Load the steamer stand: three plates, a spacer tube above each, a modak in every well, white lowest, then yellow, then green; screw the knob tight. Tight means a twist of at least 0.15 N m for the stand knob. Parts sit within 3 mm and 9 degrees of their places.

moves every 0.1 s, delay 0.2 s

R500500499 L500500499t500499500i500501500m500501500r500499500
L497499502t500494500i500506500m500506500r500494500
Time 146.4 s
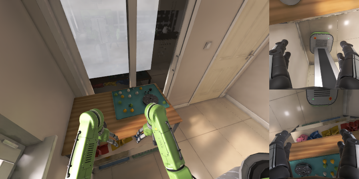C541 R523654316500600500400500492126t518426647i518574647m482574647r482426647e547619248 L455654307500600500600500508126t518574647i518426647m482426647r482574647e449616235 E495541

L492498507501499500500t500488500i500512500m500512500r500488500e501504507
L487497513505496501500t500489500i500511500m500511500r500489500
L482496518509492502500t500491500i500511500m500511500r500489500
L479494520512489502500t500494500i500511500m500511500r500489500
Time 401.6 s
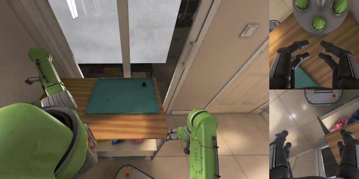C546 R563649294500600500409500542126t518426647i518574647m482574647r482426647e550614223 L368621356482596477422500563029t518523646i518478646m482479646r482521646e424583310 E525546

L524508517511485493500e503507499
L525509518511485494500e504512498
L525510519511485495500e506517498
L526510520511484496500e508518498
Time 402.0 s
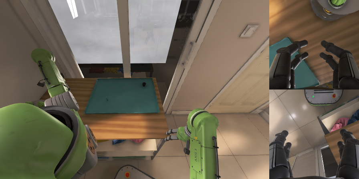C545 R563649294500600500409500542126t518426647i518574647m482574647r482426647e551614223 L379626365495599491410500544032t518524647i518476646m482476646r482524647e425586311 E525546

L527510521510484497500e510520498
L528510521510484497500e512521498
L529511521510483498500e513522498
L529511521510483499500
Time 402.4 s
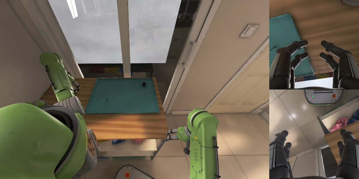C546 R563648294500600500409500542126t518426647i518574647m482574647r482426647e551614223 L390630375501600505402500522032t518524647i518476646m482476646r482524647e428593311 E525546

L530511522508483499500
L531511523506482500500
L531511525502481500500
L531511526498482499500
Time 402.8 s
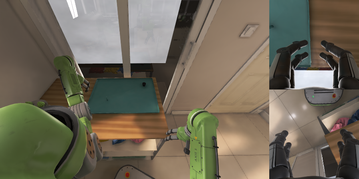C545 R563648294500600500409500542126t518426647i518574647m482574647r482426647e551614223 L403636386499598517400500496032t518524647i518476646m482476646r482524647e435603311 E525546

L530510525494483498500
L529510524492483498500
L528510524492483497500
L528510523492483496500
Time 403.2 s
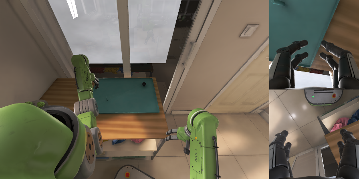C546 R563648294500600500409500542126t518426647i518574647m482574647r482426647e550614223 L416641397496599511405500470032t518524647i518476646m482476646r482524647e440605319 E525546

L528509523495484497500
L527508522497485498500
L522507517499489499500
L515504511501493500500
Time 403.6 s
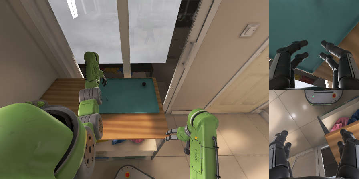C546 R563648294500600500409500542126t518426647i518574647m482574647r482426647e550614223 L428646407499600499415499447032t518524647i518476646m482476646r482524647e444597332 E525546

L508502505
hold
hold
hold
